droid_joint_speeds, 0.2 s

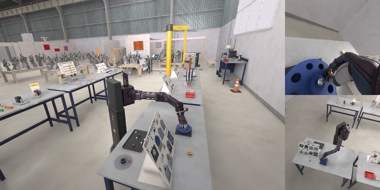R joints 94 49 89 55 -100 -54 14, 187 -770 59, 1 0 -100, -43 -91 0, 10, tips 12 26 105, 21 48 106, 5 49 105, -9 36 47, -18 35 43. Torso joints 562. Base. Camera -630 -1393 743, 51 78 -35, 83 -56 -4

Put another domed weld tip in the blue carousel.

[0.10, -0.01, -0.12, 0.01, -0.01, -0.08, -0.02, 0.80, -0.003, -0.030, 0.003, 0.002, 0.025, 0.003, 0.000, 0.022, 0.002, 0.000, 0.000, 0.000, 0.000, 0.000, 0.000, 0.000, 0.000, 0.000, 0.00]
